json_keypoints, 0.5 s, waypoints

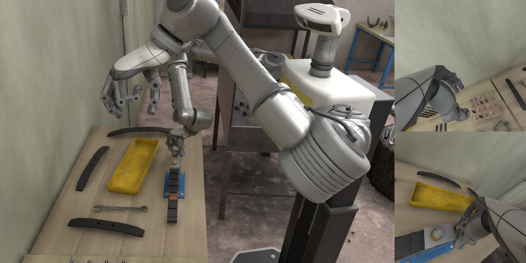R 458 -257 149, 0 0 -100, 62 -79 0, 3, tips 18 38 121, 19 65 123, 7 48 68, -11 46 60. L 620 235 624, 0 0 -100, -100 0 0, 49, tips 13 -18 134, 25 -83 135, 6 -83 135, -11 -44 71. Base. Camera 623 850 939, -19 -83 -52, -98 19 5
{"right": {"points": [458.1, -256.8, 268.9, 450.5, -247.6, 149.0, 464.5, -265.5, 148.9], "thumb": [17.6, 37.8, 121.4], "index": [18.8, 65.3, 123.4], "middle": [7.2, 48.1, 67.7], "ring": [-11.1, 46.4, 60.0]}, "left": {"points": [620.1, 234.9, 743.5, 585.2, 234.9, 623.6, 654.5, 234.9, 623.4], "thumb": [13.2, -18.0, 134.1], "index": [25.4, -83.4, 135.4], "middle": [6.4, -83.4, 135.3], "ring": [-10.7, -43.6, 71.3]}, "base": [0.0, 0.0, 0.000]}

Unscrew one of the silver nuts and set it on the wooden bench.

{"right": {"points": [460.7, -258.2, 267.9, 450.0, -260.9, 148.0, 469.2, -255.2, 147.9], "thumb": [18.6, 48.5, 117.6], "index": [20.2, 55.2, 118.7], "middle": [7.2, 48.2, 68.3], "ring": [-11.1, 45.6, 60.7]}, "left": {"points": [621.1, 233.7, 743.2, 586.2, 233.9, 623.3, 655.4, 233.9, 623.2], "thumb": [12.8, -18.2, 134.1], "index": [25.7, -83.3, 135.5], "middle": [6.4, -83.7, 135.3], "ring": [-10.6, -43.9, 71.5]}, "base": [0.0, 0.0, -0.001]}
